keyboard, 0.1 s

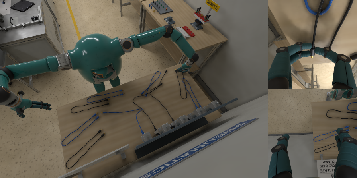R -579 719 222, 0 100 0, 92 0 40, 126, tips 0 -75 146, 12 74 147, -12 74 147. L 488 960 710, -3 99 15, -98 0 -18, 6, tips 0 13 128, 12 -8 130, -12 -12 130. Base. Camera 974, 2 88 47, 100 -2 0

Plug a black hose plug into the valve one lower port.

L> a1 r15 s3 i1 x6
